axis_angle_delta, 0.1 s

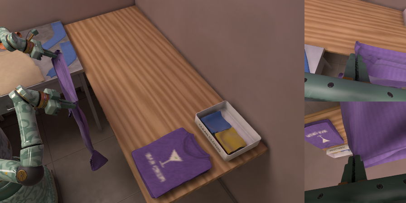R 564 -200 1156, 74 -1 -67, 1 100 0, 3. L 563 197 1151, 74 0 -68, 0 -100 0, 4. Base. Camera 605 -983 1984, 26 59 -77, 90 -44 -3

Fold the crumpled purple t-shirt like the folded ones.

right position: 0.4 -0.1 -4.5; rotation: -0.01 1.00 0.01 2.3; gripper: 0.1
left position: 0.4 0.0 -4.5; rotation: -0.16 0.99 0.00 2.0; gripper: 0.1
base: 0.0 0.0 0.0
